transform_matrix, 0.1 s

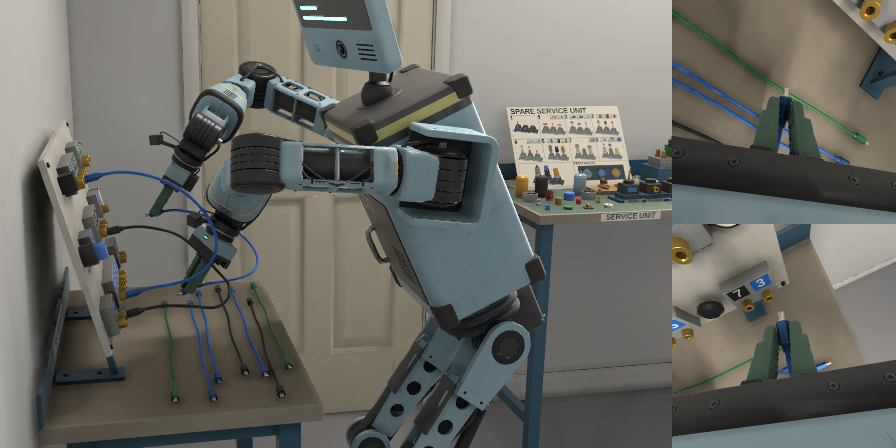R 554 -239 225, 51 -14 -85, -23 -97 3, 13. L 500 -19 108, 53 3 -85, 33 -93 16, 12. Base. Camera 611 1815 674, -22 -95 -23, -97 22 1
right matrix: 0.829 -0.225 0.511 0.554 -0.175 -0.974 -0.144 -0.239 0.530 0.030 -0.847 0.225; gripper: 0.013
left matrix: 0.785 0.327 0.526 0.500 0.364 -0.931 0.035 -0.019 0.501 0.164 -0.850 0.108; gripper: 0.012
base: 0.000 0.000 0.000

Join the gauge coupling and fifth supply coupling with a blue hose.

right matrix: 0.852 -0.104 0.512 0.566 -0.085 -0.995 -0.061 -0.216 0.516 0.008 -0.857 0.238; gripper: 0.000
left matrix: 0.833 0.178 0.524 0.522 0.255 -0.964 -0.079 -0.044 0.491 0.200 -0.848 0.122; gripper: 0.000
